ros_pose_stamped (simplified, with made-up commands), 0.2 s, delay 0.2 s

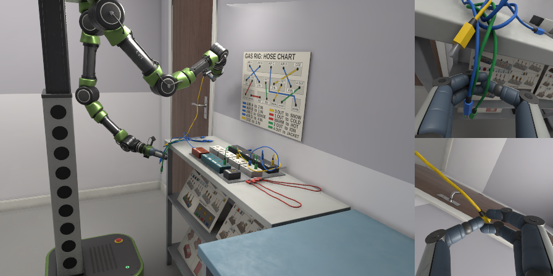R 656 72 1250, -5 97 -23, -51 17 84, 0, tips 0 -8 130, 12 12 132, -12 0 128. L 424 38 781, 91 -16 -38, -9 -98 19, 0, tips 0 4 129, 12 -2 131, -12 -3 130. Base. Camera -108 -1627 1334, 41 88 -24, 91 -41 3
right_pose: {position: {x: 0.6563, y: 0.0717, z: 1.2499}, orientation: {x: -0.223, y: 0.753, z: 0.602, w: 0.142}}
right_gripper: {position: 0.0000}
right_thumb: {thumb_x: 0.0000, thumb_y: -0.0083, thumb_z: 0.1303}
right_index: {index_x: 0.0115, index_y: 0.0120, index_z: 0.1320}
right_middle: {middle_x: -0.0115, middle_y: 0.0002, middle_z: 0.1284}
left_pose: {position: {x: 0.4245, y: 0.0383, z: 0.7807}, orientation: {x: 0.830, y: 0.017, z: 0.548, w: 0.106}}
left_gripper: {position: 0.0000}
left_thumb: {thumb_x: 0.0000, thumb_y: 0.0036, thumb_z: 0.1291}
left_index: {index_x: 0.0115, index_y: -0.0023, index_z: 0.1307}
left_middle: {middle_x: -0.0115, middle_y: -0.0026, middle_z: 0.1305}
base: {forward: 0.0000, left: 0.0000, turn_left: 0.000}

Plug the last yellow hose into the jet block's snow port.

right_pose: {position: {x: 0.6563, y: 0.0716, z: 1.2499}, orientation: {x: -0.223, y: 0.753, z: 0.602, w: 0.142}}
right_thumb: {thumb_x: 0.0000, thumb_y: -0.0031, thumb_z: 0.1282}
right_index: {index_x: 0.0115, index_y: -0.0039, index_z: 0.1209}
right_middle: {middle_x: -0.0115, middle_y: -0.0013, middle_z: 0.1270}
left_pose: {position: {x: 0.4244, y: 0.0385, z: 0.7872}, orientation: {x: 0.830, y: 0.017, z: 0.548, w: 0.106}}
left_thumb: {thumb_x: 0.0000, thumb_y: -0.0027, thumb_z: 0.1249}
left_index: {index_x: 0.0115, index_y: 0.0033, index_z: 0.1273}
left_middle: {middle_x: -0.0115, middle_y: 0.0027, middle_z: 0.1279}
base: {forward: -0.0001, left: 0.0000, turn_left: 0.000}
